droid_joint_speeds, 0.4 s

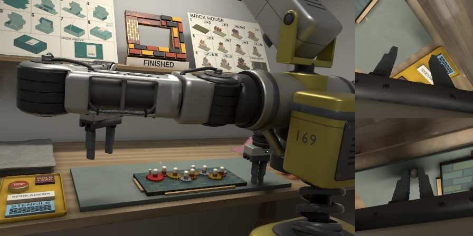R joints 78 50 -100 131 -109 81 -95, 303 -161 32, 0 0 -100, 4 100 0, 17. L joints 99 86 -95 121 92 -93 71, 339 369 149, 0 0 -100, -58 81 0, 60. Torso joints 386. Base. Camera -444 549 404, 87 -45 -18, -44 -89 9

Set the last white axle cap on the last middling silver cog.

[0.05, 0.01, 0.04, 0.03, 0.07, 0.04, 0.00, 1.00, 0.00, 0.00, 0.00, 0.00, 0.00, 0.00, 0.00, 0.46, 0.000, 0.000, 0.000, 0.000]
